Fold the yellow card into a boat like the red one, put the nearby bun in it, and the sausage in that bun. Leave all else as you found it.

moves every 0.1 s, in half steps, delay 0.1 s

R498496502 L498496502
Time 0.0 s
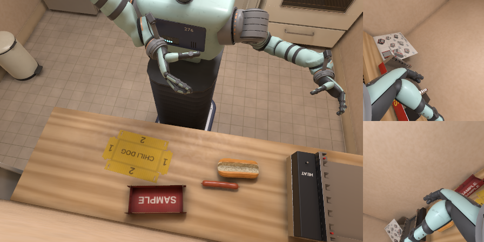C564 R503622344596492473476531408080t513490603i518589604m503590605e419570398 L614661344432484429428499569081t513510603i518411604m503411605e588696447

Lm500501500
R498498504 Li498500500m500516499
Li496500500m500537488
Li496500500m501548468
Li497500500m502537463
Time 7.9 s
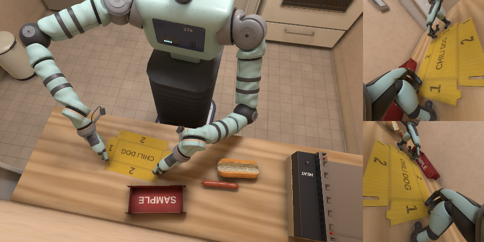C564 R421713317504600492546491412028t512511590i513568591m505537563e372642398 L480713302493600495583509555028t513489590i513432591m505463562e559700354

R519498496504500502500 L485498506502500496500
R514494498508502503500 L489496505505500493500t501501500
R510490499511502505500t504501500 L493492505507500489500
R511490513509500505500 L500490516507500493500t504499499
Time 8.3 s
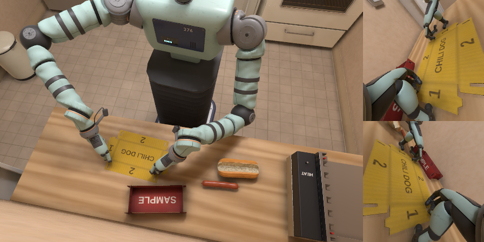C564 R423713317502600497546497411030t509509591i513568591m505537563e373641395 L478713302498600498584503555031t509491591i513432591m505463562e556699352

R513492530t506502499 L505492531t506497499
R516494536t506502499 L508494539t507497499e504516519
R516494536t507503499 L508496539t507496498
R511496523 L503496527
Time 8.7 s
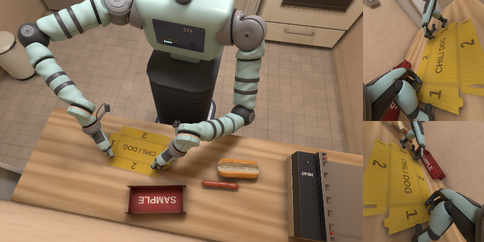C564 R425713322499600500546500411030t510509591i513568591m505537563e373639396 L480712308500600500584500554031t510491591i513432591m505463562e556699353

Rt508503498 L499496510500498500500t508496498
Rt508503498
Rt508504498 Lt508497498
Lt508497498
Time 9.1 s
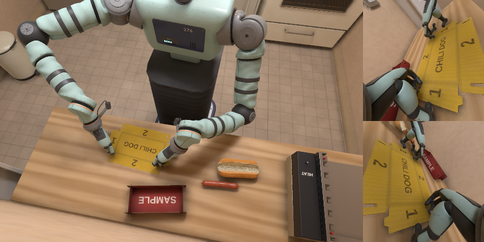C564 R425713324499600500546500411030t511510591i513568591m505537563e372639398 L480713310501600500584499555029t511490591i513432591m505463562e557701354

R510494501t508504497
Rt509504497 Lt509497497
hold
hold
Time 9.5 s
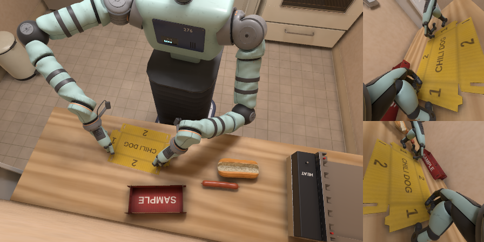C564 R424713325499600500547500411029t511511591i513568591m505537563e372639398 L481713310501600500584499555029t511489591i513432591m505463562e557701354

Rt509503497 Lt510497497
Rt510503497
R512494497506502501500e510492481 L491494505502498496500
R514490498513502506500e515482472 L489490507507498489500
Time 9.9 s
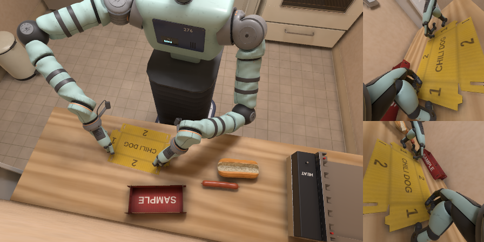C564 R424713325499600501547501412028t511511591i513568591m505537563e372639398 L481712309502600500584499554028t512489591i513432591m505463562e557700354

R516484498t510503496e513486477 L487486507507498493500
R518480498498502498500 L487482507500498504500t510498497
R518478498491502495500 L485480508495498509500
R520482498491502495500t510502497 L485484508495498509500
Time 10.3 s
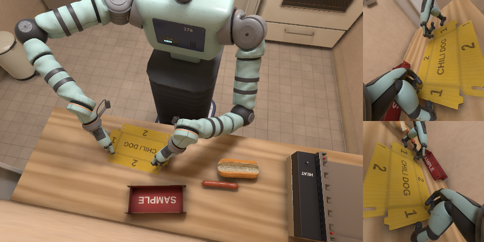C564 R425709325498600504547505412027t512512590i513568591m505537563e373636396 L480709310504600502584496554027t512488590i513432591m505463562e555698351

R519490496493502495500t510501497 L485488506495498509500
R517494496491502495500t508498498 L485492506495498509500t509501498
R512498499493502495500 L487496507495498507500t507503499
R508500501494502495500t505494500 L491498505495498506500t505505500
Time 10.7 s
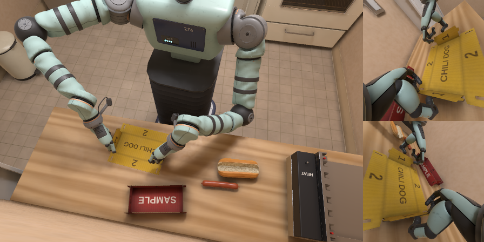C564 R429705323501600498546498411023t519517588i513568591m505537563e372635397 L477705310498600499584503555023t518484588i513432591m505463562e554698352

R502502504492502497500t503493500 L497502506495500506500t502506500
R495506507490500497500t502492500 L506506505495500507500t501507500
R491512509491500495500t500492500 L514510504493500509500t500507500
R489518509491500495500t500492500 L516516502493500509500t500508500
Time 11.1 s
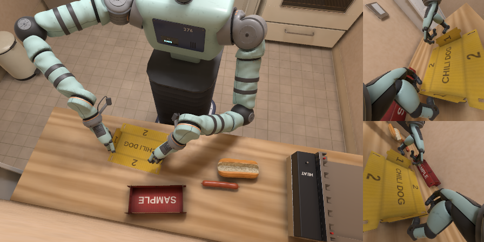C564 R428705323504600493546492412025t520514589i513568591m505537563e371636399 L477705310494600496583508555026t518486589i513432591m505463562e555699353

R483522510489500495500t500492500 L520518500493498511500t501507500
R472520513485502494500t499494499 L530518497490498513500t501505499
R477516509483502492500t498496498 L527516497490500515500t500503499
R489516507485500492500t496501499 L514516500490500513500t497499499
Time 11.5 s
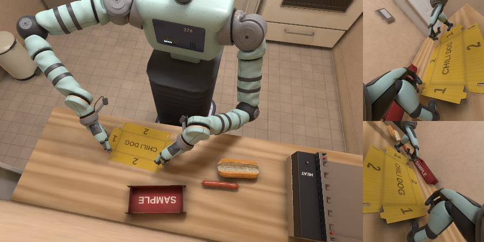C564 R423709325508598485545483413032t517508591i513568591m505537563e369640405 L482709309485598490582518554032t517492591i513432591m505463562e562703359

R508514499498500500500t497503499 L496516504498500502500t496497499
R525510491517502510500 L475510507512500485500
R534504488528500515500 L469504506519498474500
R533496490530500516500t499501500 L469496505517498472500
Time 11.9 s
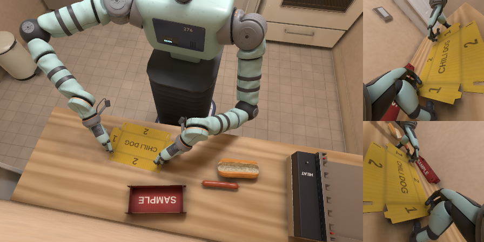C564 R425712324506599489545487412029t514510591i513568591m505537563e369643404 L480712310489599494583513554029t513489591i513432591m505463562e562704360

R529490493525500513500e531466441 L473490505515500476500
R527490497519500510500e530474449 L477490507512500481500
R522492499513500508500e522488464 L483492508508500487500
R516494498 L487496507
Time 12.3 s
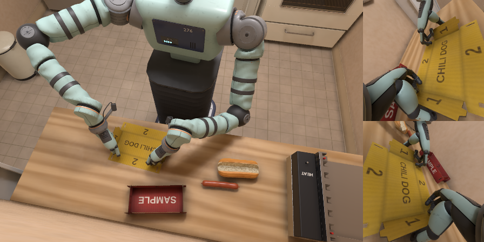C564 R431712323497600506546507411029t512511591i513568591m505537563e375636392 L474712311506600504583492555029t513489590i513432591m505463562e551698352

R508500499t501500500 L493498505
R502504500
R500504502 L500490502495500507500
L502480502490500517500
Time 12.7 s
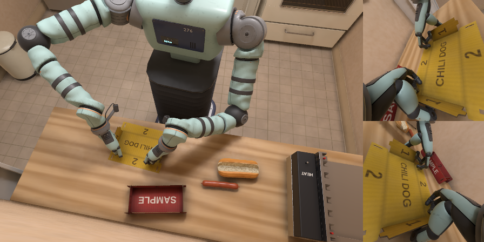C564 R432712323496600508546508412029t513511591i513568591m505537563e377636389 L473711312507600504583492555029t513489590i513432591m505463562e549698351

L502474504486500520500e516518522
L497474506485500522500t501500500
L489480507485500522500
R502500502 L481488508486500520500
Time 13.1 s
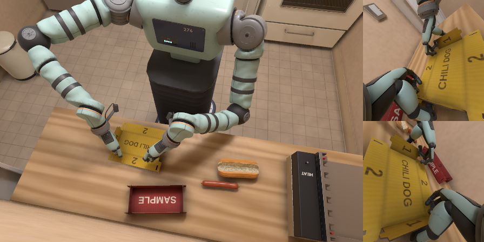C564 R432712323496600507546508411028t513511591i513568591m505537563e377637389 L472707312491599494583511555029t513489590i513432591m505463562e552701355

Rt501500499 L475498509490500515500
L473506511
Rt503501499 L473512511
L477518509t506497499
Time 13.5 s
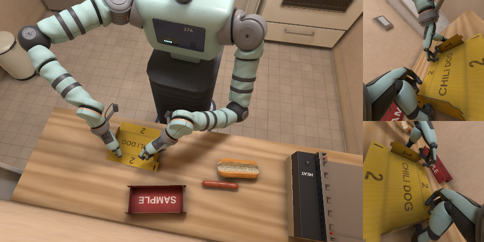C564 R431713323496600508546509412029t510510591i513567591m505537563e377637390 L466707313483598488582521553032t508492591i513432591m505463563e552704358

R498496504496500498500t505501499 L483518506
R485492506489500495500 L491514505t504498499
R485486508485500494500 L498510504
R491478507483500492500t499499500 Lt501499500
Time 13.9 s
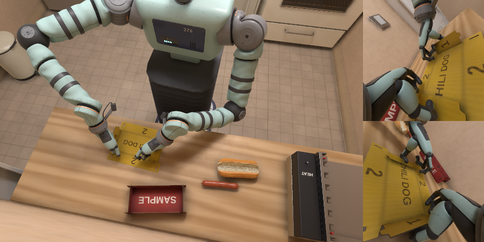C564 R430712323499600502546503411028t515512590i513568591m505537563e375637392 L463711314483598488582521554028t515488590i513432591m505463562e550704360

R504474502481502490500
R516474500479500490500t498499500 L502496500t499501500
R523476497479500490500
R525484497485500492500 Lt498501500
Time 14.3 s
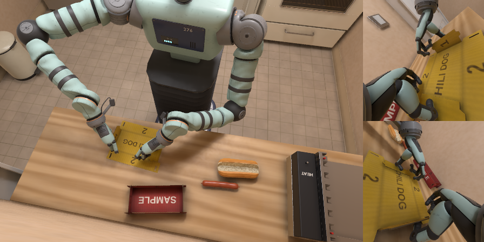C564 R431707323506599488546486412029t513511590i513568591m505537563e371639399 L463711315483598488582521554027t515488590i513432591m505463562e550704360

R525492497491500495500 Lt498501500
R527496495
R529502495 Lt499501500
R529508495
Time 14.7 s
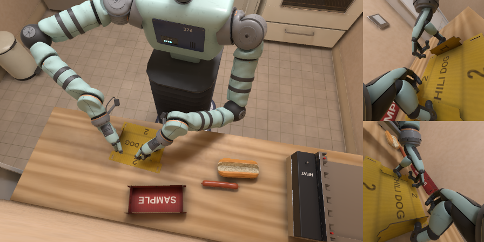C564 R436706321510598482545479413029t513511590i513568591m505537563e371644399 L463711314483598488582520554028t513488590i513432591m505463562e550704360

R527512495 Lt500501500
R523516497
R516516498 Lt500501500
R512514499
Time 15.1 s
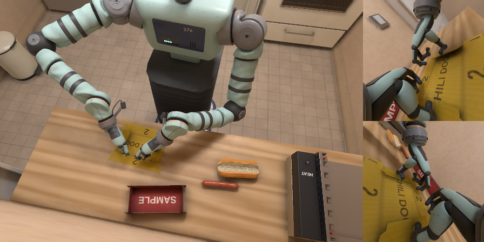C564 R441709320510598482545479413029t513511590i513568591m505537563e374648395 L463711314483598488582520554028t513489590i513432591m505463562e550704360

R506510501
R504504500 Lt500502500
hold
hold
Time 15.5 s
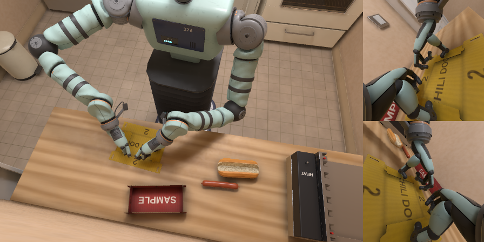C564 R442711320510598482545479413029t512511590i513568591m505537563e374651395 L463711315483598488582521554029t512489590i513432591m505463562e550704360

R498490502 L506490499
R494476503 L510478499
R485468506 L518470498t501500500
R475468509 L527470495
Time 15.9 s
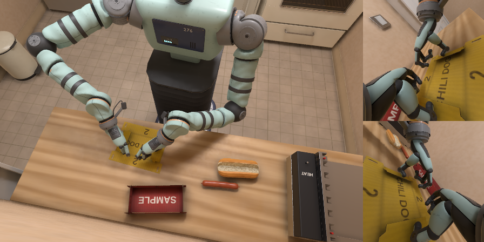C564 R441708320510598482545479413029t513511590i513568591m505537563e374649395 L464708314483598489582521554030t513490591i513432591m505463562e550704359

R471466511 L531466494t500499500
R473462511 L533460494
R481468506 L523468497
L510484499
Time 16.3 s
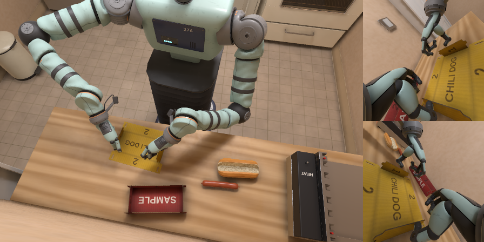C564 R435701322510598482545479413029t513511590i513568591m505537563e371641400 L470701313483598488582521554029t513489591i513432591m505463562e553702357

R500494502 L504496500
hold
hold
hold
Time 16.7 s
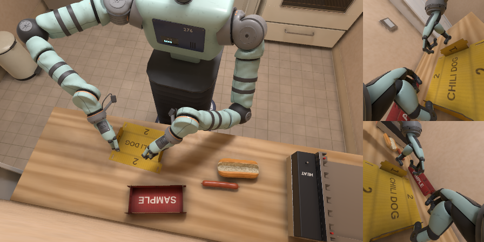C564 R434700322510598482545479413029t513511590i513568591m505537563e370640401 L471701312483598488582521554029t513489591i513432591m505463562e554702356

R504496498 L499496508
R512492483507494505500 L486486533500506500500
R518488470515488512500e533454439 L473480559500514500500
R522490462518486514500e542454430 L465486573500516500500
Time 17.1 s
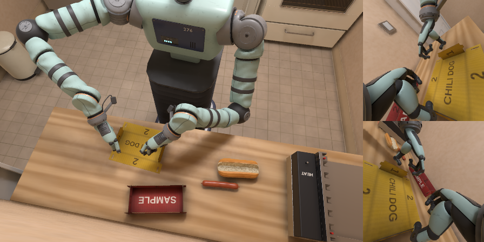C564 R435700320508599486548484414029t513511590i513568591m505537563e372638398 L469699317483598489583521551029t513489591i513432591m505463562e553702356

R525496459519486512500 L463494578500516500500e483504504
R523506460519488512500 L465504580500516500500e494498499
R522514464519488512500 L465514578502516500500e493504507
R519520472517488512500 L470524567502516500500
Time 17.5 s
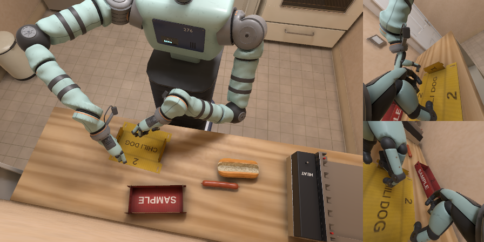C564 R439701311499600501557501418029t513511590i513568591m505537563e381631384 L460699334482598491589521541029t513489591i513432591m505463562e549703357

R516524480515488512500 L476530554500514502500e501508510
R510516487509492507500 L486522535500510502500e509498495
R505508494506496503500 L494514517502504500500e510492487
R502516500502500502500 L497520508503502494500
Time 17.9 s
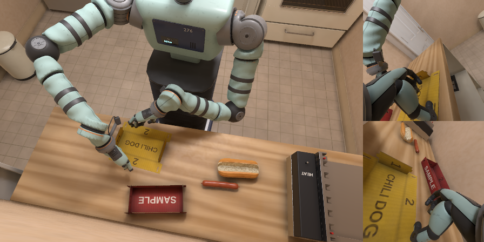C564 R442706307492599510563513423029t513511590i513568591m505537563e389634375 L456705344480598492592521533029t513489591i513432591m505463562e549704359

R502528502 L500530502503500488500
R502532502496500498500 L500532502505500489500
R502528504494500495500 L500528500505500489500
R503514508494500495500 L499516494503500490500
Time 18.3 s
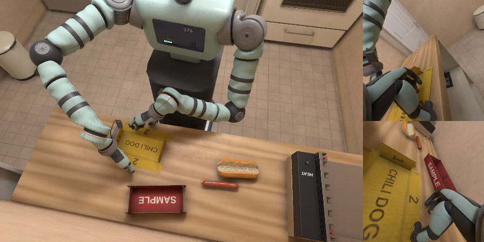C564 R442712307492599510563512423029t513511590i513568591m505537563e390637374 L455712344488599496593513533029t513489591i513432591m505463562e549703358

R504502515494500497500 L497502490501500494500
R504500517494500497500 L497500488502500496500
R504498517496500496500 L496498485502500496500
R503494512493500493500 L497496490503500490500e486482478
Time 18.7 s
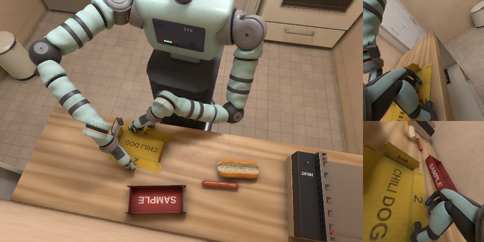C564 R443713309495600505563507423029t513511590i513569592m505537563e388639376 L455713342493600498594507533030t514490591i513432591m505463562e547702356

R501492506489500491500 L498492496504500484500e482472468
R503490506485498488500i501495499 L498488498506500483500t496498499e479462459
R503486508485498488500i501494499 L498484496506500483500t495497499e478462465
R505484511i501493499 L501482494501500492500t495499500i500501500
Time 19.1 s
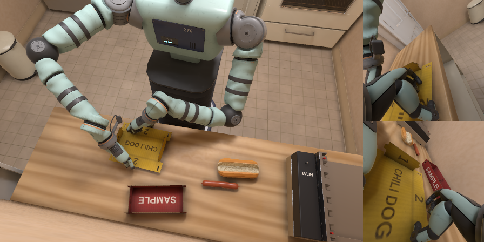C564 R443712310503600497563496423031t513511590i512572592m505537563e384640380 L454712341504600502594495534031t517491591i513432591m505463562e543696350

R507480513504500502500 L501478494497502506500t496497500i500503500m500500499
R511478513513498510500i501491498 L501476490497502512500t495495499i500505499m500500497
R511478513515498512500i502490498 L502478486497500510500t496496498i500499500m500500501
R510480517513498512500i502489497 L502482484495500507500t493495498m500500501
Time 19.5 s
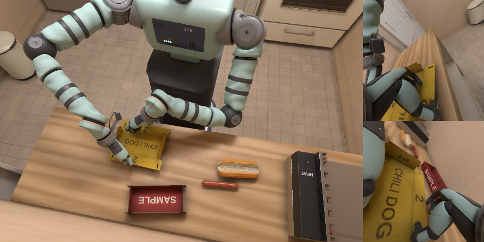C564 R443708311500600500563500422031t513511590i512574592m505537563e383637381 L454708341501600501594498534031t522493592i513436591m505463561e542694348

R510482521511496509500i502487497 L500482484495500509500t491494497
R506482519509498507500i501494499 L497484490497502508500t492497498
R506486515509500507500i499503501 L499488494497502506500t498500500
R505490511i499505502 L501490494
